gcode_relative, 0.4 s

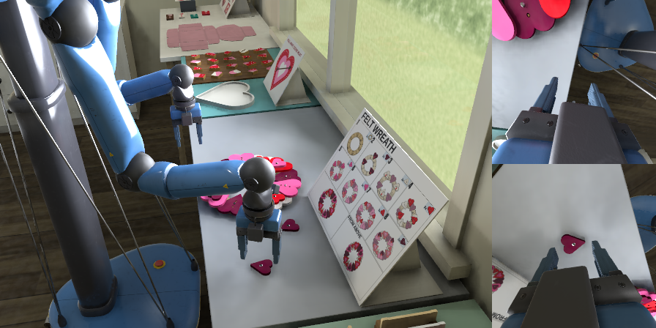R 445 -398 46, 0 0 -100, -95 30 0, 68. L 260 139 68, 0 0 -100, -99 -11 0, 61. Base. Camera 392 -1194 795, 3 85 -53, 100 -7 -4

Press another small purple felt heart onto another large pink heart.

T1 G91 G1 X0.7 Y0.8 Z-10.0
